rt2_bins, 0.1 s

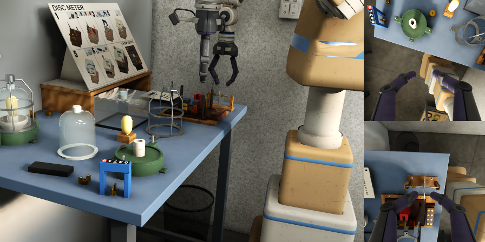R 345 -263 105, -1 0 -100, -99 11 1, 24, tips 0 -21 146, 0 20 147. L 310 261 230, 0 0 -100, 24 -97 0, 34, tips 0 26 146, 0 -25 146. Base. Camera 115 1171 413, 24 -92 -31, -96 -27 5

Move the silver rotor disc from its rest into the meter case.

0 128 128 124 128 128 128 207 128 128 128 128 128 128 128 128 128 128 128 128 185 128 128 128 128 128 128 128 128 128
